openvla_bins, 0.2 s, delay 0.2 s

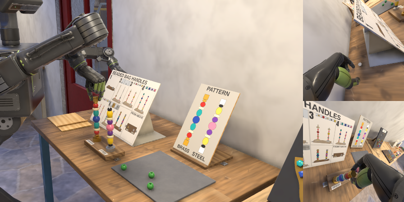R -232 -14 1238, -2 96 27, 98 7 -16, 5, tips 6 31 123, 17 59 126, 7 44 65, -9 41 58, -21 40 52. L -191 -72 1737, -5 98 20, -85 -15 51, 20, tips 15 -23 124, 15 -72 125, 6 -43 74, -10 -40 67, -22 -39 60. Base. Camera 547, 2 -96 -27

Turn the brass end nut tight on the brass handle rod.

128 128 128 127 139 131 0 129 128 128 128 128 128 128 128 128 128 129 128 128 129 127 128 128 128 128 128 128 51 128 128 128 128 128 128 128 128 128 128 128 128 128 128 128 128 128 128
